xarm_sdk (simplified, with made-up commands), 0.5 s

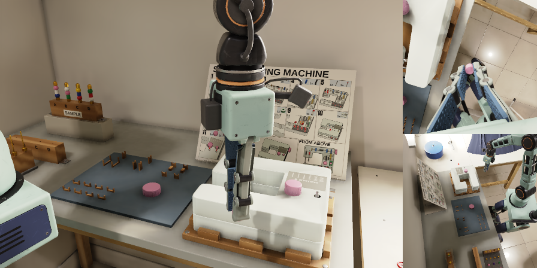R 269 -324 163, 0 -1 -100, -64 -77 0, 16. Base. Camera -110 -539 449, 74 56 -37, 59 -81 -2
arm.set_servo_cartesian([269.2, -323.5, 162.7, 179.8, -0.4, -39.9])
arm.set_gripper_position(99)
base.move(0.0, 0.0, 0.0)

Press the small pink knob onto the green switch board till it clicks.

arm.set_servo_cartesian([269.8, -324.2, 162.1, 179.8, -0.3, -39.9])
arm.set_gripper_position(45)
base.move(38.8, -52.6, 5.0)
